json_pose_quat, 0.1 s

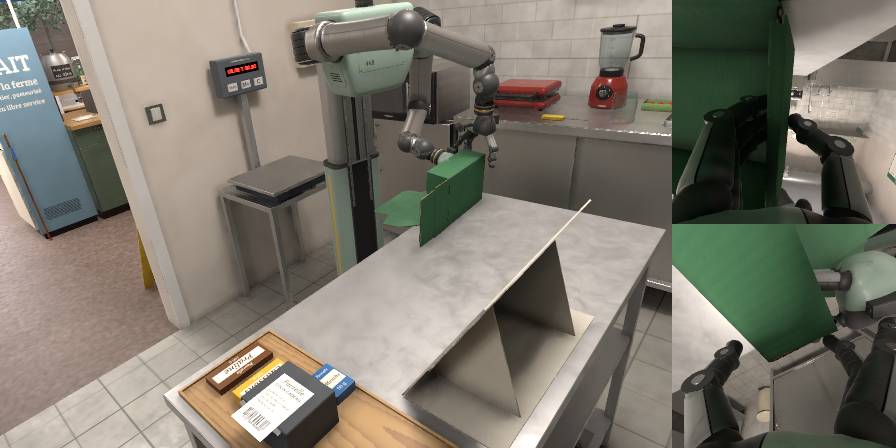R 439 138 1014, -9 3 -100, -98 20 9, 95, tips 0 -59 145, 23 100 131, 0 53 147, -23 101 130. L 432 133 946, 96 11 -24, -12 99 0, 15, tips 0 13 145, 23 -19 147, 0 -19 147, -23 -22 146. Base. Camera 1393 -991 1516, -78 45 -44, 55 83 -11
{"right": {"position": [0.439, 0.138, 1.014], "rotation": [0.023, 0.631, -0.775, -0.040], "gripper": 0.095, "thumb": [0.000, -0.059, 0.145], "index": [0.023, 0.100, 0.131], "middle": [0.000, 0.053, 0.147], "ring": [-0.023, 0.101, 0.130]}, "left": {"position": [0.432, 0.133, 0.946], "rotation": [0.614, -0.046, 0.787, 0.035], "gripper": 0.015, "thumb": [0.000, 0.013, 0.145], "index": [0.023, -0.019, 0.147], "middle": [0.000, -0.019, 0.147], "ring": [-0.023, -0.022, 0.146]}, "base": [0.000, 0.000, 0.000]}

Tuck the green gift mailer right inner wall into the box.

{"right": {"position": [0.439, 0.138, 1.015], "gripper": 0.094, "thumb": [0.000, -0.057, 0.145], "index": [0.023, 0.103, 0.129], "middle": [0.000, 0.055, 0.146], "ring": [-0.023, 0.102, 0.130]}, "left": {"position": [0.432, 0.132, 0.946], "gripper": 0.001, "thumb": [0.000, 0.004, 0.140], "index": [0.023, -0.013, 0.145], "middle": [0.000, -0.013, 0.145], "ring": [-0.023, -0.017, 0.145]}}
